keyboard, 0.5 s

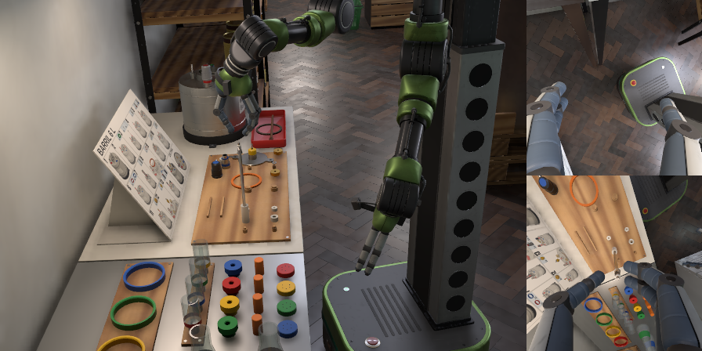R -96 601 1386, 4 100 -1, 94 -4 -34, 26, tips 0 -22 145, 12 21 147, -12 21 146. L 207 857 1217, -26 94 23, 36 -12 93, 126, tips 0 75 145, 12 -74 147, -12 -74 147. Base. Camera 868, -3 47 88, 100 6 0

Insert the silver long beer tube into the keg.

R> a2 f9 s6 x1
